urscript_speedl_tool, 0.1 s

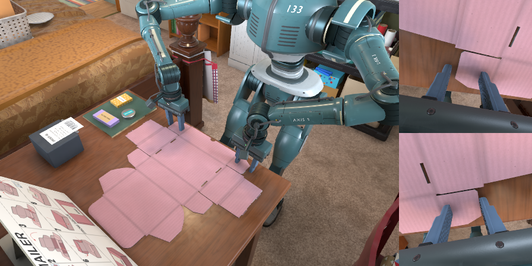R -83 709 808, 6 100 -4, -77 7 64, 45. L 150 708 618, -7 100 6, -77 -10 63, 44. Base. Camera 724, 0 68 73, 100 0 0

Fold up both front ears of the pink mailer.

speedl(in_tool([0.000, 0.000, 0.000, 0.00, 0.00, 0.00]), a=5) # right
rq_move(153) # right
speedl(in_tool([0.000, 0.000, 0.000, 0.00, 0.00, 0.00]), a=5) # left
rq_move(152) # left
set_base([0.000, 0.000, 0.00])
